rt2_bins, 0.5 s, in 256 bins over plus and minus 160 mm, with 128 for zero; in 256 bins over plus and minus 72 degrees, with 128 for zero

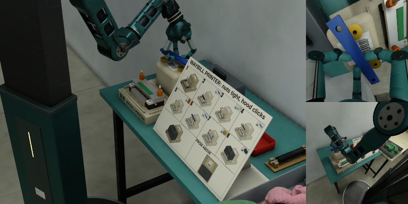R 468 -128 173, -2 -1 -100, -24 97 0, 28, tips 0 -21 135, 22 13 136, -18 10 135. Base. Camera -843 -955 994, 68 49 -55, 59 -81 0

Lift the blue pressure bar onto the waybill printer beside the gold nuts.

0 148 122 107 128 129 131 233 128 126 128 130 129 129 125 129 129 128 128 128
